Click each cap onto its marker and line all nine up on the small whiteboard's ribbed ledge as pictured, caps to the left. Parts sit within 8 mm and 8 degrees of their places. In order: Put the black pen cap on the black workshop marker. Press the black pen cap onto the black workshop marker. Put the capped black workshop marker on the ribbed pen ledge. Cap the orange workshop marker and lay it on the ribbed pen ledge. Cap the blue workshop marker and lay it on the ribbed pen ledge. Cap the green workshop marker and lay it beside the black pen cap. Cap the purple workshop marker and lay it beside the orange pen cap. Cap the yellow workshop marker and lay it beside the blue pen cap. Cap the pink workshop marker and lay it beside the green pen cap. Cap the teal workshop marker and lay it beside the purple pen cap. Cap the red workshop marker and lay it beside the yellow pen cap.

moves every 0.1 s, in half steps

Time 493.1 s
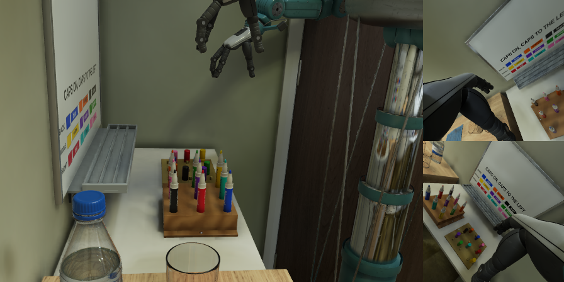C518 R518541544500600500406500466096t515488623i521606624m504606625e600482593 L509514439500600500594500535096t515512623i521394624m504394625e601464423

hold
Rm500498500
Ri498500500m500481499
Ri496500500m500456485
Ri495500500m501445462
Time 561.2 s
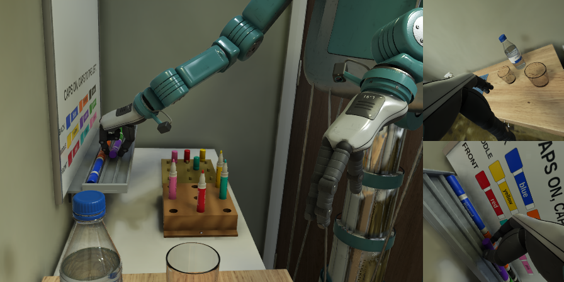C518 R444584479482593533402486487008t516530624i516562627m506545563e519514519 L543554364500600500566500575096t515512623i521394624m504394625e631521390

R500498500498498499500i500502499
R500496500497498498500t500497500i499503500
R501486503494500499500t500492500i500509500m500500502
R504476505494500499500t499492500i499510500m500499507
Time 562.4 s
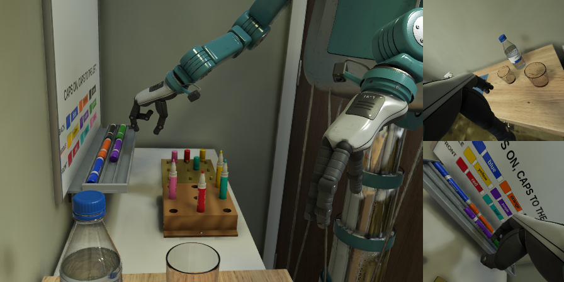C518 R460575501488597521401489493022t515521624i515573625m506543574e529508555 L543554364500600500566500575096t515512623i521394624m504394625e631521390

R559530588490506494500e536462575
R560532586491506495500e539464565
R558534585491508495500e539464558
R560534586491508495500e540462552
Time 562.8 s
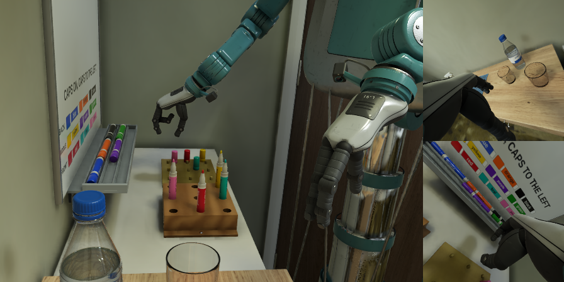C518 R474582521493599514400493500022t515521624i515573625m506543574e537500570 L543554364500600500566500575096t515512623i521394624m504394625e631521390

R560534586491508495500e540462547
R559536588491506495500
R557536587491506495500
R558536585491508495500
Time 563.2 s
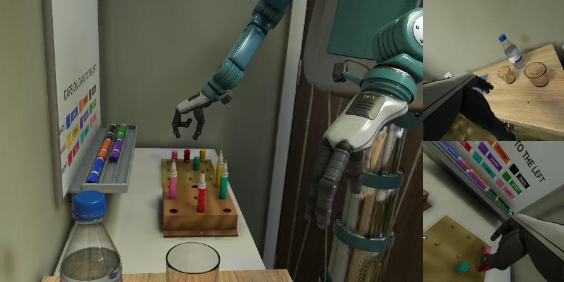C518 R487589539496600507400496505022t515521624i515573625m506543574e545493578 L543554364500600500566500575096t515512623i521394624m504394625e631521390

R556540581490508497500
R552544575490506497500e547498510
R537542553493506496500e532508500
R522536530
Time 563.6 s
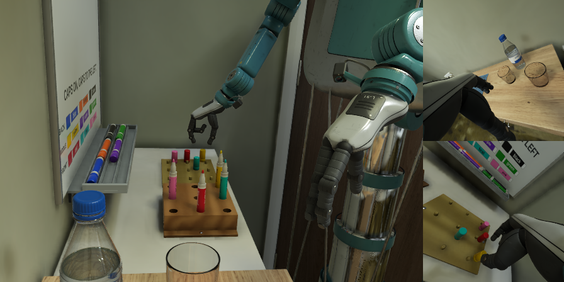C518 R497598554500600501400499510022t515521624i515573625m506543574e555492581 L543554364500600500566500575096t515512623i521394624m504394625e631521390

R508522511498502499500
R503508504
hold
R500500500
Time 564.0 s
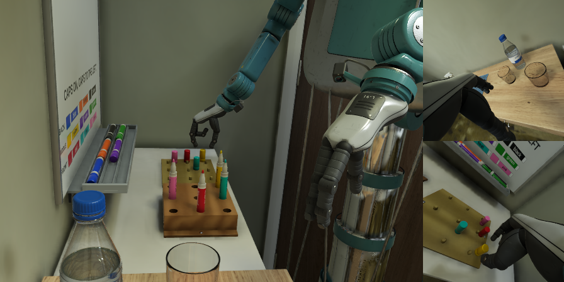C518 R498601556500600500401500511022t515521624i515573625m506543574e557494580 L543554364500600500566500575096t515512623i521394624m504394625e631521390

hold
R498510499t500505500i500496500
R498526499
R499536497t500505500
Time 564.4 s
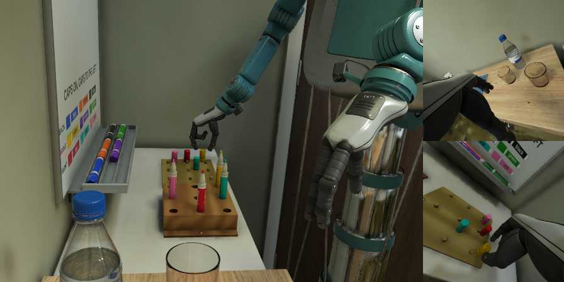C518 R498603555500600500401500510017t515524624i516570625m506543574e557496578 L543554364500600500566500575096t515512623i521394624m504394625e631521390

R499534497t500504500i500496500
R500526500t500504500
R500518500t500504500i500496500
R500510500t500504500i500496500
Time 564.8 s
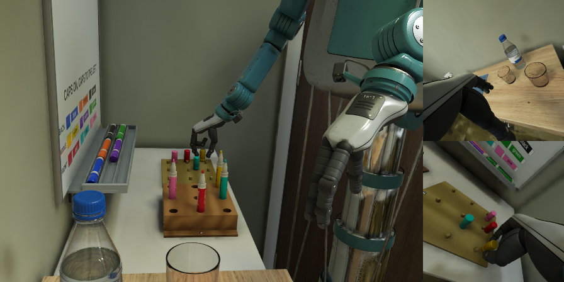C518 R498609555500600500401500510010t516530624i516566625m506543574e558502574 L543554364500600500566500575096t515512623i521394624m504394625e631521390

Rt500504500i500496500
Rt500504500i500496500
R500498500t499500500i499500500
R500486500t500504499i500496499m500500499
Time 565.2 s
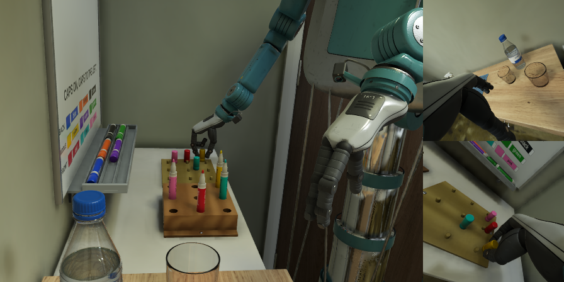C518 R498609555500600500401500510007t515532625i515564626m506543574e558502574 L543554364500600500566500575096t515512623i521394624m504394625e631521390

R499464502t500509497i501491497m500500497
R500438496t501512496i502488496e485446540
R504418484500498500500m500500497e479430546
R507418458500492500500t501512496i502488496m500500497e477436538
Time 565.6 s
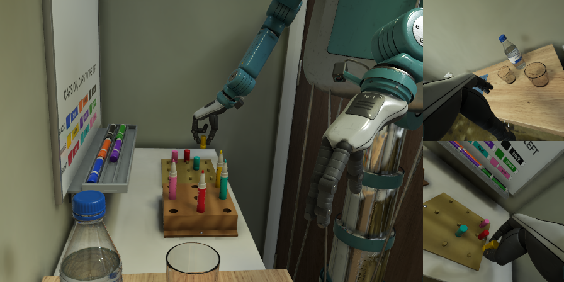C518 R498595553500600500400500509004t515533624i516562625m506543571e556492581 L543554364500600500566500575096t515512623i521394624m504394625e631521390

R512436429500488500500m500500497e480464519
R516452408500484500500m500500497e482488504
R518458402500482500500t501510497i501491497m500500497e483500497
R516458401499482502500t501511497i501489497m500500497e482508492
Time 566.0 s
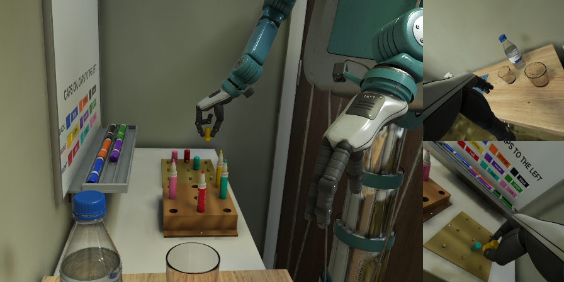C518 R502585534499600501400499498004t515534624i515562625m507543567e552487583 L543554364500600500566500575096t515512623i521394624m504394625e631521390

R518460402497484501500m500500497
R518460402498484499500i502488497m500500497
R518460402500482500500m500501498
R516464401500482500500t501508498i501492498
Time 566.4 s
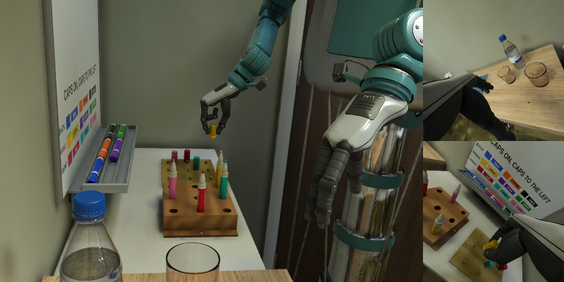C518 R505576514499600500401499486005t515533624i516562625m507544563e549492580 L543554364500600500566500575096t515512623i521394624m504394625e631521390

R517470400500484500500t501507498i501494498m500501499e487548465
R517478400499484502500t501505499i501496499m500501500e488556455
R517486400499484502500m500500501
R513494414500486500500
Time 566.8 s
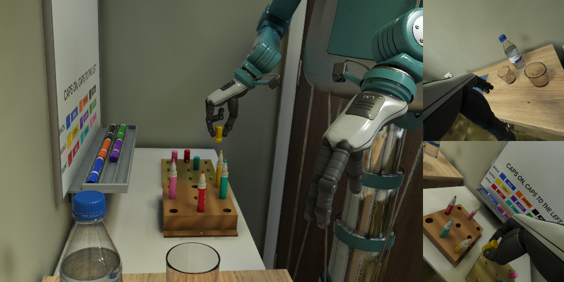C518 R509572493498600500403498475006t515533624i516563625m507545564e547503571 L543554364500600500566500575096t515512623i521394624m504394625e631521390

R511498435498488499500
R507500463i500494498
R504500484
R499500497500500500500
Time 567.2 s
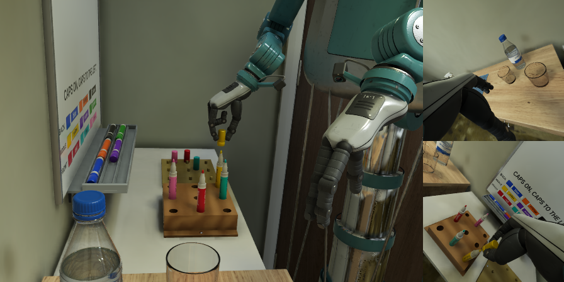C518 R510572486498600499404498471006t516533624i515562625m507544564e548509565 L543554364500600500566500575096t515512623i521394624m504394625e631521390

hold
hold
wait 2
R505518496t501510497i502491497
R508536493t501514495i502487496
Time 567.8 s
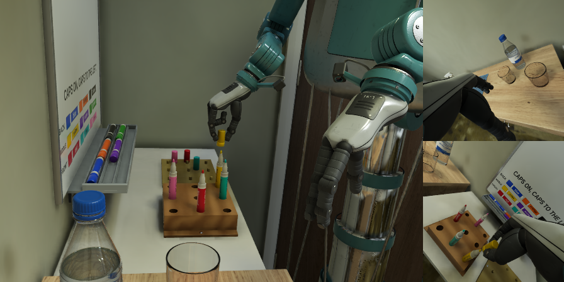C518 R510572486498600500404498471006t516533624i515562625m507544564e548509564 L543554364500600500566500575096t515512623i521394624m504394625e631521390

R506546494t501513496i502488497m500500499
R503548499
R502542501i502487496m500501499
R503532504
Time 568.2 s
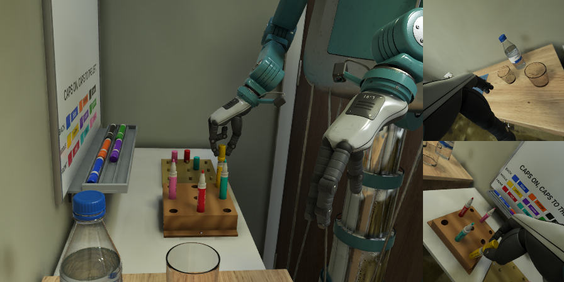C518 R511582486498600500404498471005t516534624i516562625m507544563e551512562 L543554364500600500566500575096t515512623i521394624m504394625e631521390

R503524504
R505526507t501515495i502485495e499500497
R505524507t502518494i503482494
Rt502520492i503479492
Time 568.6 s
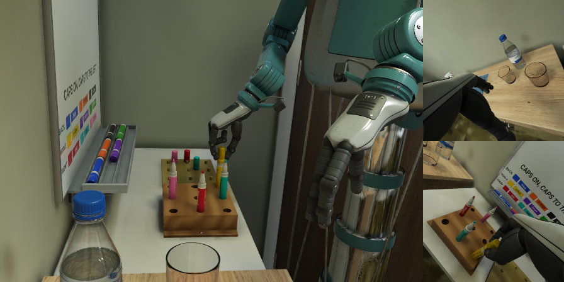C518 R511585485497600499404497471004t515535623i515562625m507545563e551512561 L543554364500600500566500575096t515512623i521394624m504394625e631521390

Rt502522491i504477490
Rt503525490i505474489
Rt503526489i505473488
R503504506t503524490i505475489
R501478503t503522491i504476490
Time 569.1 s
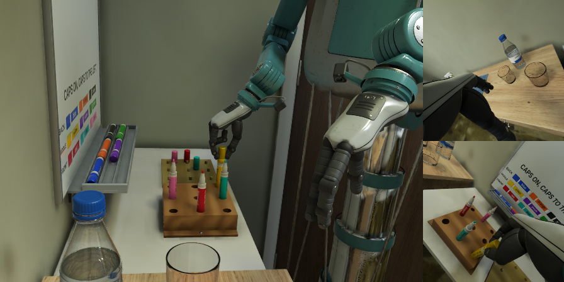C518 R511584486498600499404498471004t515535623i515562625m507545563e551512561 L543554364500600500566500575096t515512623i521394624m504394625e631521390

R497446498i504477491
R497412496t502519493i502481493
R495396497502500501500t503511496i498489496m500500499e472480517
R484396491504502505500t503509497i502490497e467490502
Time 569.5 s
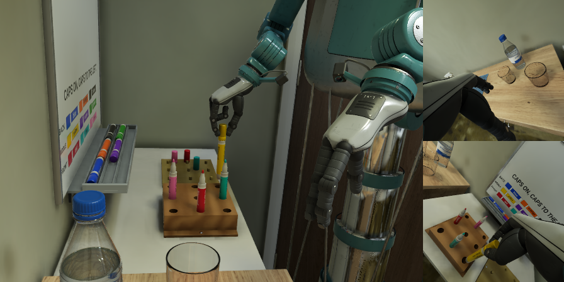C518 R510566485497600500404498471005t515534623i515562625m507545562e547509565 L543554364500600500566500575096t515512623i521394624m504394625e631521390

R462416479509504509500t502512496i502488496
R435446464516508513500t501515495i502486495
R417470452520512518500t501517495i502484495m500500501
R408482447521512521500t501515496i502486496
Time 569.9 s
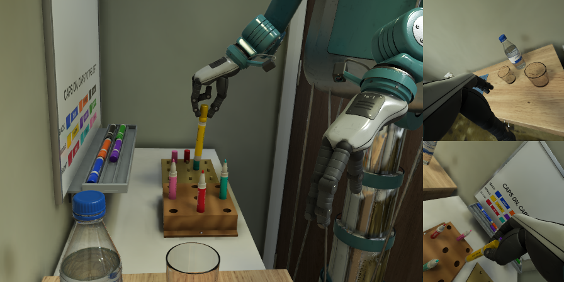C518 R496556478487599512403490476004t515535624i515562625m507545562e540515553 L543554364500600500566500575096t515512623i521394624m504394625e631521390

R408488447521512521500t501508498i501492498
R407492449520512522500t501510497i502489497e454518401
R408496447520512522500t501512496i502486496e453508403
R407502449521512523500t502515495i503484495e458500403
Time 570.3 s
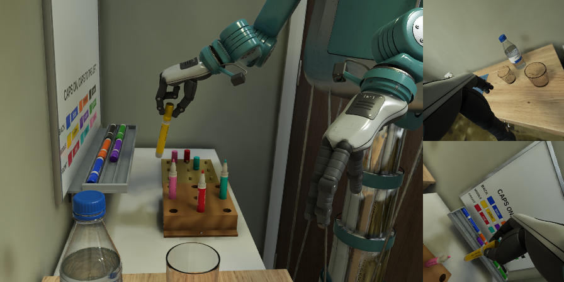C518 R476554467475593528404479483004t515535624i515562625m507545563e531519532 L543554364500600500566500575096t515512623i521394624m504394625e631521390

R410506448520512522500t502517494i503482494e463494402
R413512450519512520500t502519493i503480493e466488404
R425514458515510518500t502520492i503480492
R444512469511506513500
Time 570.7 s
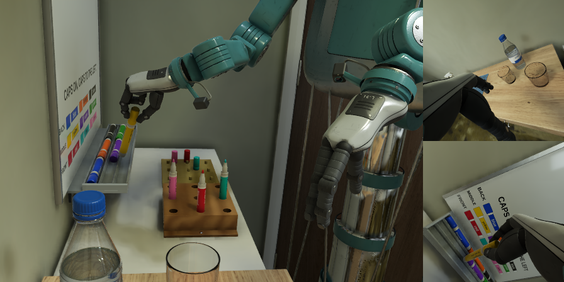C518 R459556458466584542406468487004t515535624i516562625m507545563e524517512 L543554364500600500566500575096t515512623i521394624m504394625e631521390

R467508482507502508500
hold
Rt502517494i503483494
Rt501510497i501489497m500500499
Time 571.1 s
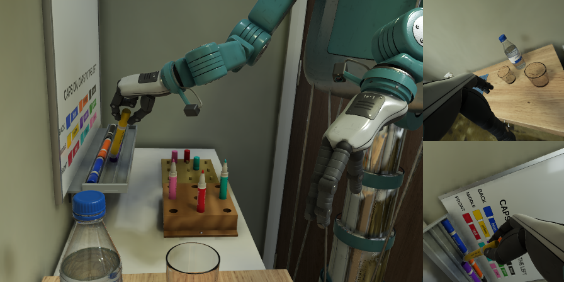C518 R456556457464582544407466487004t515535624i517562625m507545563e523516507 L543554364500600500566500575096t515512623i521394624m504394625e631521390

Rt500508497i500492497
R500502500
hold
Rt501509498m500500501
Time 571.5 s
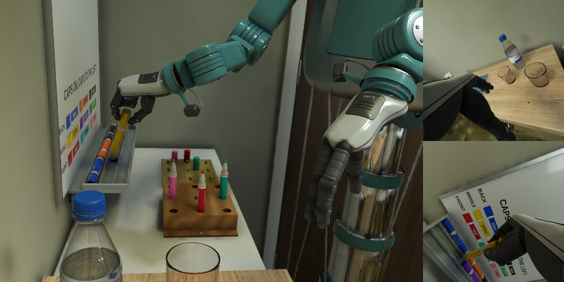C518 R456557457464582544407466487005t515534624i515562625m507545562e523516507 L543554364500600500566500575096t515512623i521394624m504394625e631521390

hold
hold
hold
R500522496498500499500
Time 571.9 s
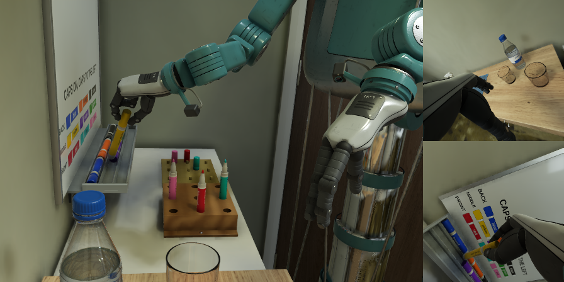C518 R456557457464582544407466487005t515534624i515562625m507545563e523516507 L543554364500600500566500575096t515512623i521394624m504394625e631521390

R499544486496500495500t501507498i501493498
R492554468490498490500t501506498i501494499
R485550453484496484500
R477554451481494480500i501493498
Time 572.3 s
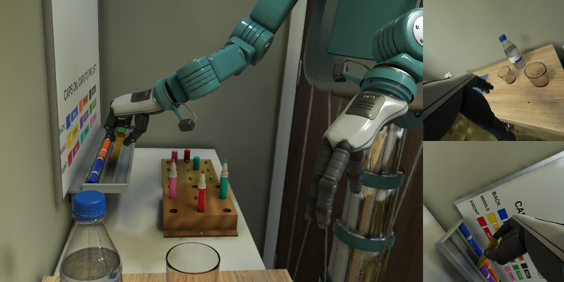C518 R454568449471588536404473488005t515534624i515563625m507545563e524515501 L543554364500600500566500575096t515512623i521394624m504394625e631521390

R473558458481494480500t500507498i501492498
R475562470483496481500t500508497i501491497
R480560482484496484500t501509497
R486548492486496488500t501510497i501490497
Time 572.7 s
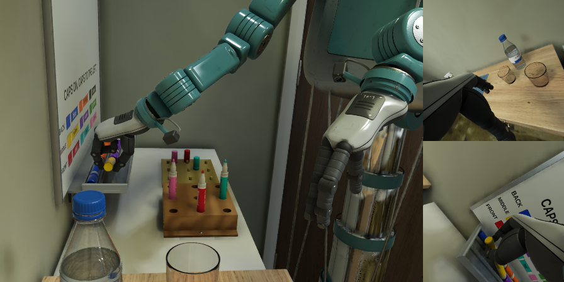C518 R450581443481595525402484487005t515534624i515562625m507545563e522510491 L543554364500600500566500575096t515512623i521394624m504394625e631521390

R491532500490498492500
R496516500
hold
hold
hold
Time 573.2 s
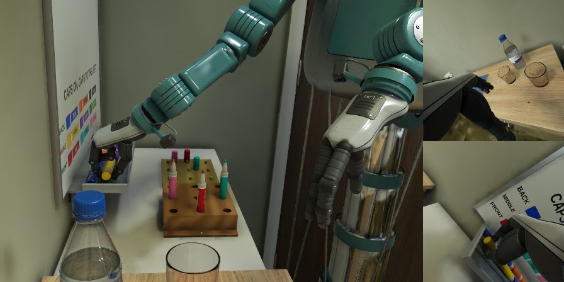C518 R449584443483596523402486487005t514534624i515562625m507545563e521509489 L543554364500600500566500575096t515512623i521394624m504394625e631521390

R499502502496498500500t501505499i501495499
R499500502494498499500t501500500i500500501
Rt500499500i500501500
R497500501496500500500t500498500i500501500
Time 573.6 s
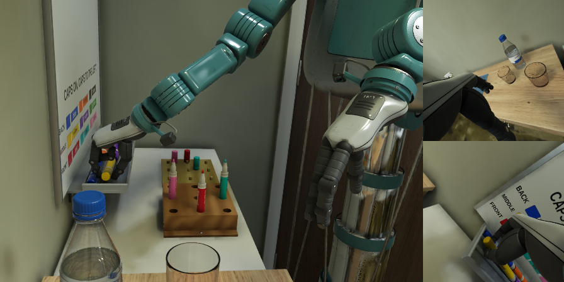C518 R449584443484597520402486487006t515533624i515564626m507545563e521510491 L543554364500600500566500575096t515512623i521394624m504394625e631521390

R499498502t500498500i500502499
R501496503t500497500i500503500
R502488501496500500500t500491500i500508500m500498503
R503476504494500499500t500491500i500506500m500499506
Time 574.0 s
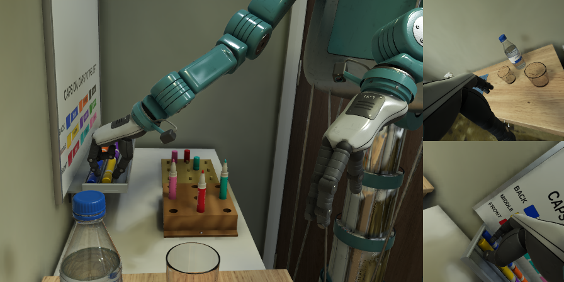C518 R449583443484597517402486487013t514529624i515568625m507545564e521511493 L543554364500600500566500575096t515512623i521394624m504394625e631521390

R508456518494500499500
R513444539497502498500m499500506e500522578
R520460571497506498500t501498500i500501500m499500506e505522594
R523484595496508495500
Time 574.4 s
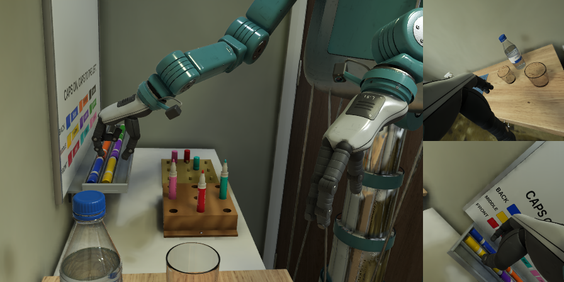C518 R451574448485598514402486488020t514522624i515572625m506544570e522515508 L543554364500600500566500575096t515512623i521394624m504394625e631521390

R525502608496510495500
R524510609496510495500m500500501
R527516609496510495500
R525520608495510497500
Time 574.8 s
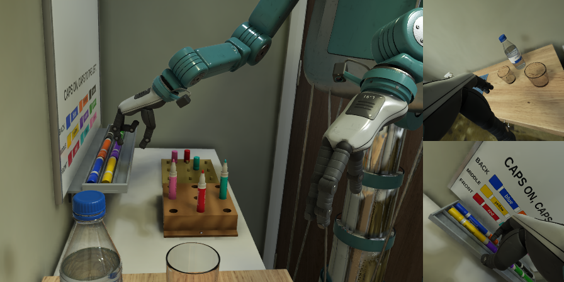C518 R457575473489599511401489497022t515521624i515573625m506544574e527518530 L543554364500600500566500575096t515512623i521394624m504394625e631521390

R526526606495510497500
R524528605496510495500e527484583
R525530603496510495500e525478578
R525530603496510495500e527476575
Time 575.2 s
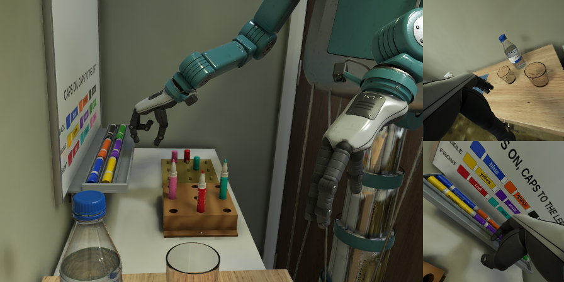C518 R463580495492599508400492504022t515521624i515573625m506544574e533515548 L543554364500600500566500575096t515512623i521394624m504394625e631521390

R526530606496510495500e530474569
R526530606497510498500e530472565
R526530606497510498500
R526530606496510495500
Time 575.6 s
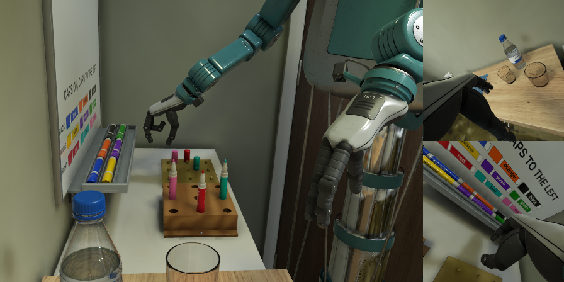C518 R467586514495600506401494510022t515521624i515573625m506544574e539509562 L543554364500600500566500575096t515512623i521394624m504394625e631521390

R525530603496510495500
R525532603496510495500
R524536600495510497500
R523540590495510497500
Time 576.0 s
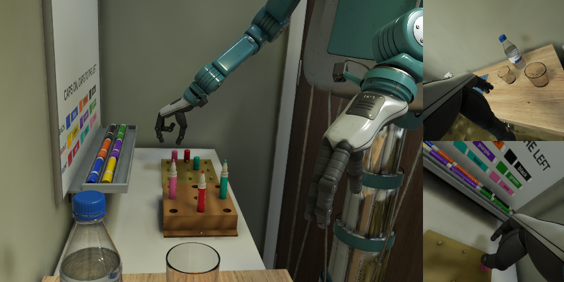C518 R473592536498600502402498518022t515521624i515573625m506544574e545503570 L543554364500600500566500575096t515512623i521394624m504394625e631521390

R517542564497508496500
R511536538499506497500
R505522516
hold
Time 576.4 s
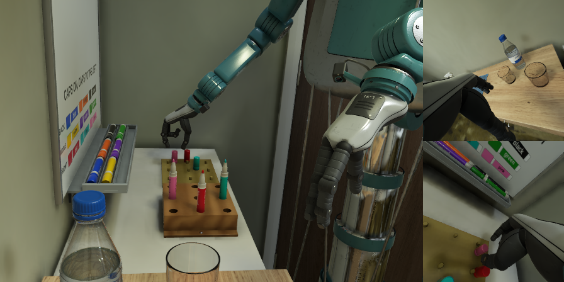C518 R476601548500600500403500523022t515521624i515573625m506544574e547504570 L543554364500600500566500575096t515512623i521394624m504394625e631521390

hold
hold
R499518497t500504500i500495500
R497534496
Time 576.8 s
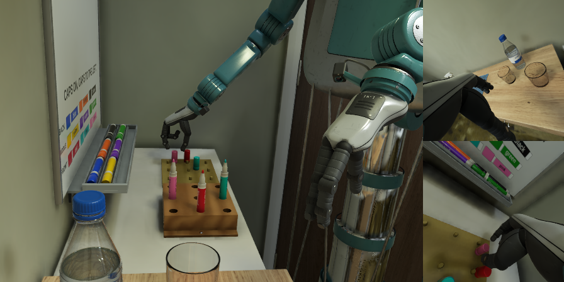C518 R476603548500600500403500523019t515523624i515570625m506544574e547505569 L543554364500600500566500575096t515512623i521394624m504394625e631521390

R497538496
R499530497t500503500i500495500e494516478
R500520500t500503500i500495500
R500512500i500495500
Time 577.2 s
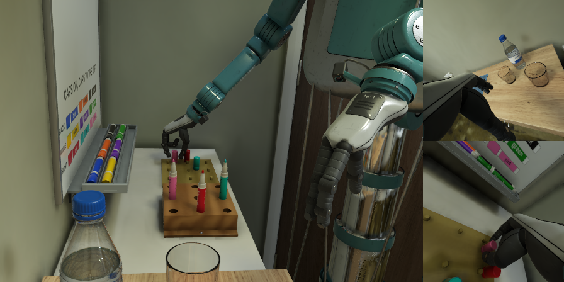C518 R476609548500600500403500523013t515527624i516565625m506544574e546509564 L543554364500600500566500575096t515512623i521394624m504394625e631521390

Rt500503500i500495500
Rt500503500i500495500
Rt499503500i500495500
R500494500t499501500
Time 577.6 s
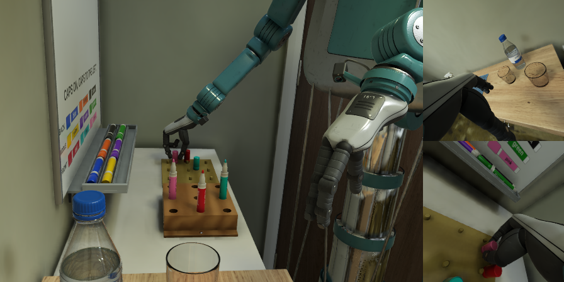C518 R476609547500600500403500523008t515529624i515561626m506544574e546509564 L543554364500600500566500575096t515512623i521394624m504394625e631521390

R500476500t500504499i501495498
R498452499t501509498i501491497m500500497
R501428489500498500500t502513496i502488495
R504416472500494500500i502489496m500500497
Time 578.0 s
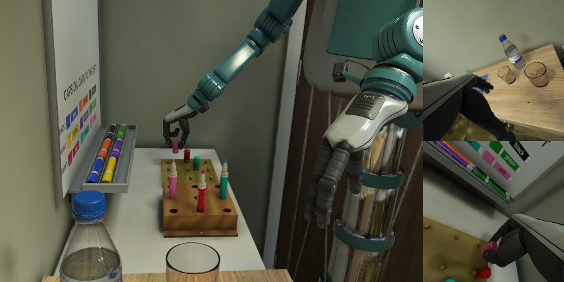C518 R476598546500600500402500522006t515530624i516559625m506544571e547504570 L543554364500600500566500575096t515512623i521394624m504394625e631521390

R505428441500488500500t501513496i502488496m500500497e490464531
R506450414498484499500t501513497m500500497e484486507
R507462401498482499500m500500497e483504493
R506464398500480500500m500500497e483510486
